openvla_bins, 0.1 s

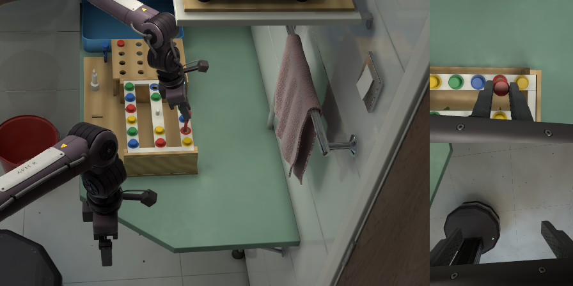R -226 196 1460, -9 65 76, 10 76 -64, 110. L -78 -88 1912, 24 61 75, 5 76 -64, 21. Base. Camera 2317, 9 -65 -76

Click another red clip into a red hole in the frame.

128 128 128 128 128 128 255 127 136 137 128 128 128 0 128 128 128
